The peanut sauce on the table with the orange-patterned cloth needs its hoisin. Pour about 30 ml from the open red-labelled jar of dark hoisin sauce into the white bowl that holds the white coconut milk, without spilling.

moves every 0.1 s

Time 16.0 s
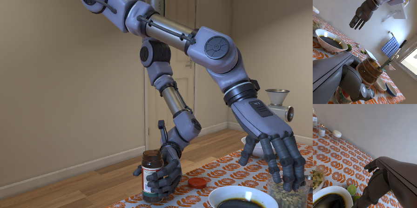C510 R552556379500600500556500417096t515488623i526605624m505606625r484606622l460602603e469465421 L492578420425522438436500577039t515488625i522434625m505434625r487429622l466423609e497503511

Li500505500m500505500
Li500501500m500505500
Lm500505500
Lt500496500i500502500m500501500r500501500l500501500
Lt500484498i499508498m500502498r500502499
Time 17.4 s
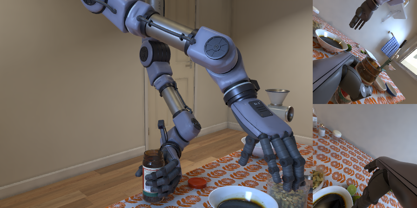C510 R552556379500600500556500417096t515488623i526605624m505606625r484606622l460602603e469465421 L492577420425522438436500577025t515479623i522438624m505440625r487431621l466424609e497503512

L500486500
L499480500
L500478500
L501485500
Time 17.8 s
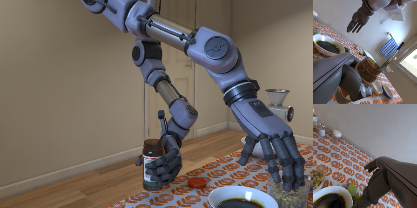C510 R552556380500600500556500417096t515488623i526605624m505606625r484606622l460602603e469465421 L492570420425522438436500577025t515479623i522438624m505440625r487431621l466424609e489502519

hold
hold
hold
L506492504501501499500
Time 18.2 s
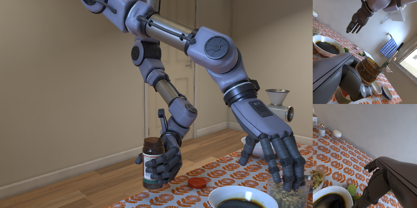C510 R552556379500600500556500417096t515488623i526605624m505606625r484606622l460602603e469465421 L492569420425522437436500577025t515479623i522438624m505440625r487431621l466424609e489502520

L513486511503503497500
L524485521506506496500
L533485527507509495500
L539488530508510493500
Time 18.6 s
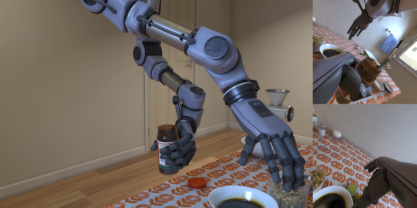C510 R552556380500600500556500417096t515488623i526605624m505606625r484606622l460602603e469465421 L503563430421532448444497583025t515479623i522438624m505440625r487431621l466424609e490502529

L541490532508510493500
L540493532507510494500
L540495532507511493500
L541496531506511493500
